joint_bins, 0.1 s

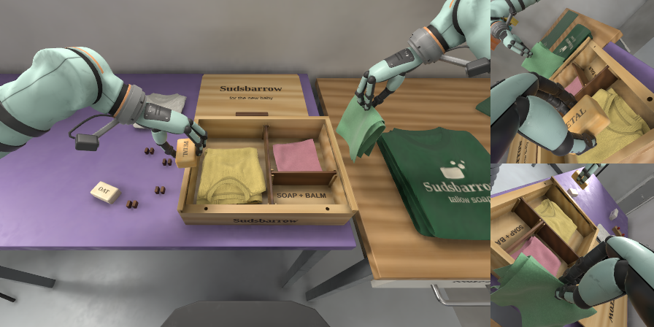R joints 68 62 -33 78 146 -111 -23, 541 -266 198, 0 0 -100, 1 100 0, 0, tips 13 29 105, 18 40 105, 6 42 106. L joints 58 63 -36 117 123 -77 -5, 434 115 170, 2 -14 -99, -9 99 -14, 33, tips 13 -15 105, 18 -61 105, 3 -61 105. Torso joints 221. Base. Head 0 45. Camera 153 0 515, 59 0 -81, 0 -100 0

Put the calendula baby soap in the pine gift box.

125 126 128 131 123 133 127 0 128 128 128 128 128 128 128 128 128 128 128 128 128 128 128 128 58 128 128 128 128 128 128 128 128 128 128 128 128 128 128 128
